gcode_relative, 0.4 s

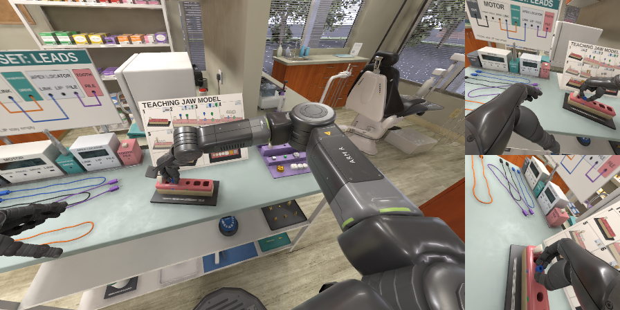R 497 39 77, 0 0 -100, 80 59 0, 11, tips 15 33 125, 24 60 126, 7 60 126, -9 40 66, -21 39 59. L 356 267 172, 18 -68 -71, -97 -26 0, 96, tips 15 12 123, 21 -106 124, 4 -106 125, -13 -107 122, -28 -104 102. Base. Head -21 39. Camera 91 -28 512, 70 -27 -66, -35 -94 2

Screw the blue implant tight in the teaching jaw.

T1 G91 G1 X-0.3 Y-0.3 Z-0.3 A-0.1 B0.0 C-10.0 S0.0
T1 M100 (thumb) 1.3 11.6 -3.7
T1 M100 (index) -1.2 -4.4 -1.8
T1 M100 (middle) -0.7 -4.5 -2.9
T1 M100 (ring) 0.1 0.3 -4.2
T1 M100 (little) 1.6 0.0 -3.9
T2 G91 G1 X-0.1 Y-0.3 Z0.1
